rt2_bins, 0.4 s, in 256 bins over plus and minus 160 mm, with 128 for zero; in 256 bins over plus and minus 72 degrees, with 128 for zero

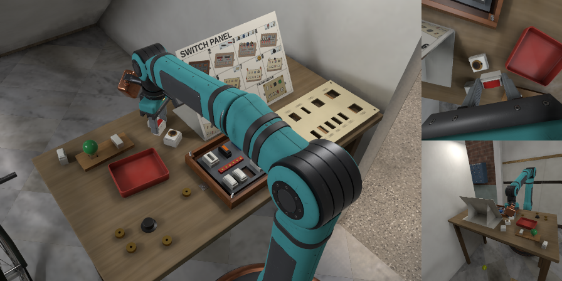R 599 -151 936, 1 0 -100, -28 96 -1, 43. Base. Camera -13 387 1710, 42 -55 -72, -78 -62 2

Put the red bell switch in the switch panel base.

0 42 131 128 128 129 166 176 128 128 128
